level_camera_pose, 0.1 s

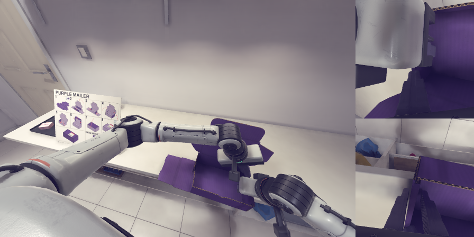R 271 524 213, 11 91 41, -97 0 25, 24. L 279 468 248, 52 85 5, -83 50 23, 0. Base. Head 26 38. Camera 551, 0 62 79, 100 0 0
R568631303511591541403500525024 L570617312552585505417550523000 B500500500 E500500

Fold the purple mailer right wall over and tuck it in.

R568631303510591541403500525024 L569620312549587505415547522000
